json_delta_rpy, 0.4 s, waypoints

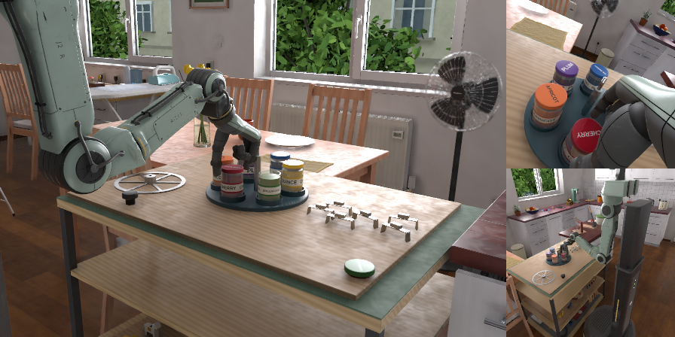R 575 59 111, 3 20 -98, 99 -15 0, 48, tips 19 10 149, 20 102 150, 8 52 85, -13 50 75. Base. Camera -305 -811 457, 71 65 -27, 67 -74 1

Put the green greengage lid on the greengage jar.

{"arm": {"position": {"x": -11.2, "y": -48.3, "z": 27.2}, "rotation": {"roll": -1.1, "pitch": 0.2, "yaw": -3.4}, "grip": 0.42, "thumb": {"thumb_x": -0.1, "thumb_y": -0.2, "thumb_z": 0.0}, "index": {"index_x": 0.0, "index_y": 0.1, "index_z": 0.0}, "middle": {"middle_x": 0.0, "middle_y": 0.1, "middle_z": 3.1}, "ring": {"ring_x": 0.0, "ring_y": -1.7, "ring_z": 4.8}}, "base": {"forward": 0.1, "left": 0.0, "turn_left": 0.0}}
